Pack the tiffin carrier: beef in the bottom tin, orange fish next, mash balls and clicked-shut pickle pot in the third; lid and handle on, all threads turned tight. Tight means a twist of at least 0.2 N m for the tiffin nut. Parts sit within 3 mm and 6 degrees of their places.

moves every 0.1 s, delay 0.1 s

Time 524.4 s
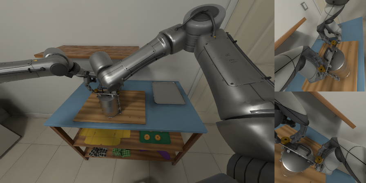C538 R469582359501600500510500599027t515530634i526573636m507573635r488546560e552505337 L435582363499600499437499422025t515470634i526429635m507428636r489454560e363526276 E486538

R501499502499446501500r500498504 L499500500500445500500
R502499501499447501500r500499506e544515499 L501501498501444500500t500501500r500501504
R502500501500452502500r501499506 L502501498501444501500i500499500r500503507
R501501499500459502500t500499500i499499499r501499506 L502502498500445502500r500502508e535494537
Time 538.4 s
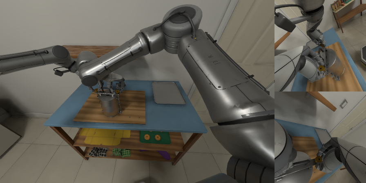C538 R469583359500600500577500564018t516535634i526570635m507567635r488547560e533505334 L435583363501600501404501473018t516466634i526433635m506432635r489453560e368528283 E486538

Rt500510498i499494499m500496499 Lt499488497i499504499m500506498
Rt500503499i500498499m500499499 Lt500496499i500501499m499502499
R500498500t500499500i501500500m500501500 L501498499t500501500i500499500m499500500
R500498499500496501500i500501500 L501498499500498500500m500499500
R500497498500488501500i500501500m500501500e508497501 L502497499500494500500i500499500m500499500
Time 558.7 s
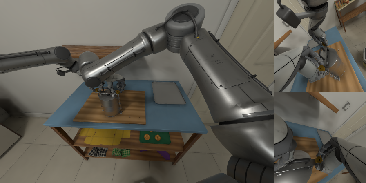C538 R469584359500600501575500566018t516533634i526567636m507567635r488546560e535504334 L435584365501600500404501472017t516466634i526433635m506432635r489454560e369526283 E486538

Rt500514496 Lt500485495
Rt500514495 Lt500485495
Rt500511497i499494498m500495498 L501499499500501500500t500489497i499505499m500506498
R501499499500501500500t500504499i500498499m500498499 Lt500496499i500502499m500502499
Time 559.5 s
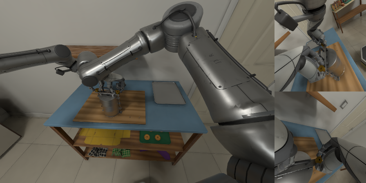C538 R469584359501600500576499565021t515532634i526569636m507569635r488546560e532503333 L435583365501600500403501474020t516468634i526432635m506431636r489454560e370527284 E486538

R502498497499456500500t500497500i500503500m500502500 L504497498500468500500t500502500i500497500m500498500
R502498497499452501500m500503500 L504496498500461500500t500502500e500465483
R503498499500455501500t500499500m500502499 L504497499500459500500t500502500e506463487
R503499500500457501500 L503498501501459500500t500501500m500499499r500501503
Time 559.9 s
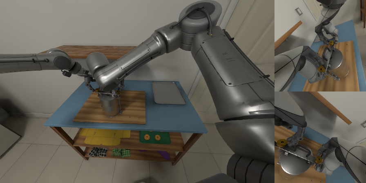C538 R469583359501600500533500594026t515530634i526572636m507572636r488546560e545502335 L436583365500600499421499439025t515470634i526429635m507429636r489454560e368517279 E486538

R502500501500457501500m500499500e545511504 L501499501501457500500r500502506e503490498
R501500502499456501500r500500501 L498498501501455500500r500503507
R501499502499453501500r500499502 L498499500501451500500r500501506
R501499501499450501500r500498505e541513499 L499500498501446500500i499500500r500500505
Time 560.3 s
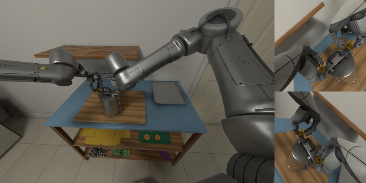C538 R469583360501600500464500593026t515530634i526572636m507572635r488546561e563506337 L435582365500600499478499402026t515471634i526428635m507428635r489457567e370510277 E486538

R502500501500453501500m500501500r501499506 L502502497501445500500
R502501500500460502500t500499500r501499506 L503503498500445501500r500500502e537492534
R501502499499473502500r501499506 L502502499500459501500
R501501500499487501500r500499504 L502500499500480502500
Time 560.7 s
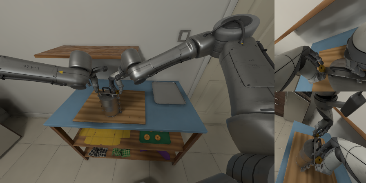C538 R469583360501600501416500554027t515529634i526572636m507572635r489544568e575509336 L435583365501600500552499415026t515471634i525428635m507428635r489456571e379509286 E486538

hold
hold
L499499498500500500500
Rr500500501
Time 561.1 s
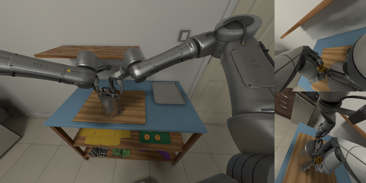C538 R469584360500600500413500549027t515529634i526572636m507572635r489544571e577510335 L435584365500600500560500420026t515471634i525428635m507428635r489456571e384507289 E486538

Ri500498499 Lr500500501
R500499499t500503500i500494499m500496500 Lt500497500i500503500m500503500
R499498498t501504500i500494500m500495500 Lt501496500i500505500m500504500
Ri499500500m500495500 Lt501496500m500504500
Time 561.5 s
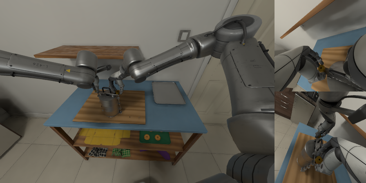C538 R469584360500600500413500549026t515529634i526570635m507572635r489544572e577510335 L435584365500600500560500420025t515470634i525429635m507428635r489456571e383507289 E486538

R500500498t501504500i499502500m500495500 Lt501496500i500499500m500502500
R500500498500501501500i499497499m500499499r500500499 L501500499t500498499i500502499
Rt501509498i500493499m500496498r500500497 L501500499500501500500t500493498i499506498m500504498r500500498
R500500499500501500500t501511496i499492498m500495497 L500500499500502500500t501488496i499509497m500506497r500500497
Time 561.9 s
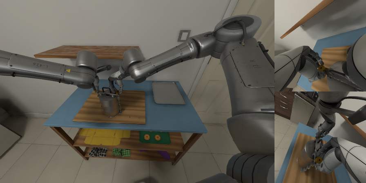C538 R469584360500600500413500550021t515531634i525569635m507568636r489544571e577510335 L435584365500600500560500420020t516467634i526430635m507430635r489456572e383507289 E486538

R500500499500503500500t501510497i499494499r500500497 L500499498500503500500t500491498i499507499m500505498r500500497
R500499499500508500500t501510497r500500497 L500498498500512500500t500491498i499506499r500500497
R500499499500514500500t501511498r500500497 L500498499500525500500t500492498r500500497
R500499498500521500500t501511497r500500497e489499502 L499498499500535500500t500492497r500500497e476507481
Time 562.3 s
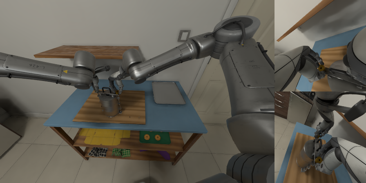C538 R469584360499600500417500556019t516532634i525567636m507568635r489544567e576510335 L435584365500600500550500413019t516466634i526431636m507431635r489456568e381508288 E486538

R500498498500528499500t501511497i499495498r500501497 L499498499500540500500t500490497m500505498r500500497
R500499498500535499500t501513496i499494498r500501497 L500498500500542499500t501488497i499507498m500505498r500499497
R500499498500539500500t501514496i499493498m499494498r500501497 L500497500500543499500t501486496i499508497m500506497r500499497e483505483
R500499498501541500500t501514496i499492498m499493498r500501497 L501497500501544499500t501486496m500506498r500499497
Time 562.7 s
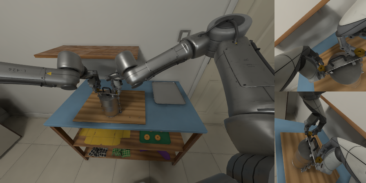C538 R469584359500600499449500586019t516533634i526567635m507568635r489545563e571509337 L435584365500600499495499400018t516467634i525432635m507432635r489456564e372511280 E486538

R500499498501542499500t501514496e456489500 L502497499501544499500t501485496i499508498
R500499498500543499500t501514496r500501499 L502497499501542499500t501485496r500499498
R500499497500544499500t501514496r500501499 L502498498501539500500t501485496
R500499498500543499500t501513496e453494495 L502499497500537500500t501486496r500499499
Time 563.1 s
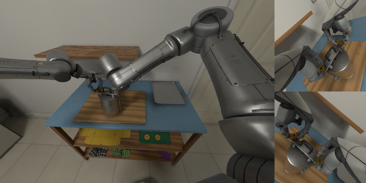C538 R469584359499600500506500600018t516533634i526567636m506568635r489546561e556505337 L435584365500600500438500421018t516466634i526432636m507432635r489454561e369511276 E486538

R500499498500543499500t501513496 L501499498500536500500t501486496m500507498
R500499498500542499500t501513496 L501499498500534500500t501486496
R500499499499542499500t500513496 L500500499500532500500t501486495
R500500499499531499500t500513496e470503496 L500500499499523500500t501486495
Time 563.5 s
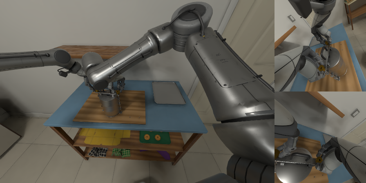C538 R469584359499600500562500578018t516533634i526567636m506568635r489546560e539503335 L435584365500600500408500460018t516466634i526432636m507432635r489454560e369520280 E486538

R500500499500516499500t500513496 L501499499499511500500t501486495
R500499498500504500500t500513496 L501499498t501486496
Rt500513496 Lt501486496
Rt500512497 Lt501487496m500506497
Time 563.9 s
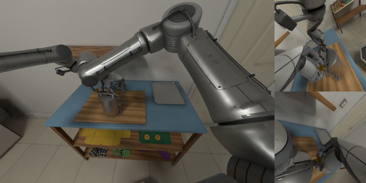C538 R469584359500600500578500563018t516534634i526567636m506568635r489546560e532504333 L435584365501600500403500475018t516466634i526432636m507432635r489454560e370525284 E486538

Rt500512497 Lt501486496
Rt500506499i499497499m500497499 L501499499t500493499i499504499m500503499
R501499499500501500500t500500499i500501500m500500501 L501498499500501500500t500501500i500499500m500500501
R501498498500498500500t500499500m500501500 L501498499500500500500m500499500
R500498497500492500500 L501498498500497500500i500499500
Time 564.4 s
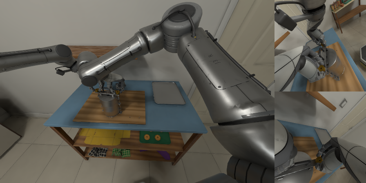C538 R469584359500600500578500563019t516533634i526568636m506569636r489546560e532504333 L435584365500600499403500475019t516467634i526432636m507431636r489454560e370525284 E486538

R501498497500478500500t500499500i500501500m500501499 L502497497500486501500t500501500i500499500m500499500
R502498497499461500500t500498500m500501499 L503496497500473501500i500499500m500499500e497478486
R503498497500453500500i500501499m500501499 L504496498501465501500t500502500i500498500m500498500e499469483
R503499498500455501500t500499500 L504497499501461500500e506461485
